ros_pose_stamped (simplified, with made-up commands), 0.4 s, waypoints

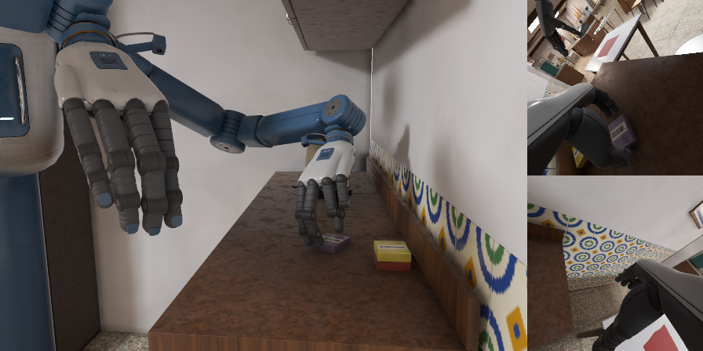R 677 127 200, 0 0 -100, 100 0 0, 136, tips 21 -15 175, 30 148 177, 6 149 178, -18 150 173, -40 147 146. L 521 602 37, 17 4 -98, -29 96 -1, 90, tips 22 -11 176, 34 -122 178, 9 -122 178, -14 -57 94, -31 -55 85. Camera 1183 -55 310, -79 59 -16, 60 80 -2
right_pose: {position: {x: 0.6773, y: 0.1275, z: 0.1998}, orientation: {x: 0.707, y: 0.707, z: -0.001, w: 0.000}}
right_gripper: {position: 0.1363}
right_thumb: {thumb_x: 0.0212, thumb_y: -0.0155, thumb_z: 0.1753}
right_index: {index_x: 0.0299, index_y: 0.1484, index_z: 0.1770}
right_middle: {middle_x: 0.0056, middle_y: 0.1491, middle_z: 0.1780}
right_ring: {ring_x: -0.0178, ring_y: 0.1497, ring_z: 0.1727}
right_little: {little_x: -0.0399, little_y: 0.1470, little_z: 0.1459}
left_pose: {position: {x: 0.5206, y: 0.6017, z: 0.0372}, orientation: {x: -0.146, y: 0.985, z: 0.010, w: 0.088}}
left_gripper: {position: 0.0903}
left_thumb: {thumb_x: 0.0218, thumb_y: -0.0107, thumb_z: 0.1765}
left_index: {index_x: 0.0339, index_y: -0.1225, index_z: 0.1784}
left_middle: {middle_x: 0.0086, middle_y: -0.1222, middle_z: 0.1780}
left_ring: {ring_x: -0.0143, ring_y: -0.0571, ring_z: 0.0940}
left_little: {little_x: -0.0307, little_y: -0.0551, little_z: 0.0846}

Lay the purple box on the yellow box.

right_pose: {position: {x: 0.6772, y: 0.1274, z: 0.1999}, orientation: {x: 0.707, y: 0.707, z: -0.001, w: 0.000}}
left_pose: {position: {x: 0.5200, y: 0.6013, z: 0.0197}, orientation: {x: -0.146, y: 0.985, z: 0.011, w: 0.087}}
left_gripper: {position: 0.0860}
left_thumb: {thumb_x: 0.0218, thumb_y: -0.0129, thumb_z: 0.1765}
left_index: {index_x: 0.0338, index_y: -0.1195, index_z: 0.1774}
left_middle: {middle_x: 0.0086, middle_y: -0.1204, middle_z: 0.1780}
left_little: {little_x: -0.0296, little_y: -0.0551, little_z: 0.0846}
